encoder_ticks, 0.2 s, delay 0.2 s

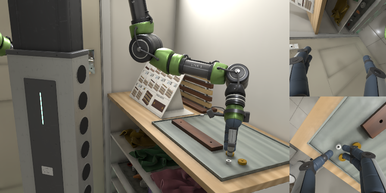R joints 100 5 78 -40 -78 -94, -64 -624 63, 0 0 -100, 100 1 0, 22, tips 0 -20 145, 12 19 146, -12 19 146. L joints -9 -48 111 0 -53 -1, 236 193 66, 76 -13 -64, -63 11 -77, 126, tips 0 75 145, 12 -74 147, -12 -74 147. Torso joints 790. Base. Camera -929 -583 475, 92 27 -28, 29 -96 2
3188,2110,2936,1589,1157,978,22,0,-20,145,12,19,146,-12,19,146,1944,1501,3308,2052,1449,2038,126,0,75,145,12,-74,147,-12,-74,147,790,0,0,2048

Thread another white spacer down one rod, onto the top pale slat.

3187,2123,2871,1581,1196,1014,22,0,-20,145,12,19,146,-12,19,147,1942,1501,3308,2051,1449,2039,126,0,75,145,12,-74,147,-12,-74,147,790,0,0,2048
